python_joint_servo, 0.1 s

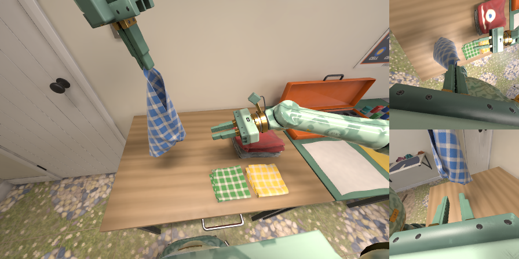R joints 74 68 -82 120 149 -38 -61, 424 -119 1017, 11 93 -34, 99 -12 -2, 22. L joints 113 21 -63 89 160 -137 -84, 449 50 1240, 2 -25 -97, -54 -82 20, 2. Torso joints 312. Base. Head -8 48. Camera 154 -11 1346, 66 -9 -74, -14 -99 0
right.servo_j([1.286, 1.183, -1.425, 2.087, 2.608, -0.660, -1.073])
right.gripper.move(0.022)
left.servo_j([1.976, 0.364, -1.096, 1.548, 2.796, -2.396, -1.458])
left.gripper.move(0.002)
torso.move(0.312)
base.move(0.000, 0.000, 0.000)
head.move(-0.139, 0.837)

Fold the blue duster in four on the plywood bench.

right.servo_j([1.277, 1.174, -1.419, 2.091, 2.607, -0.653, -1.086])
right.gripper.move(0.023)
left.servo_j([1.970, 0.360, -1.088, 1.547, 2.799, -2.409, -1.485])
left.gripper.move(0.000)
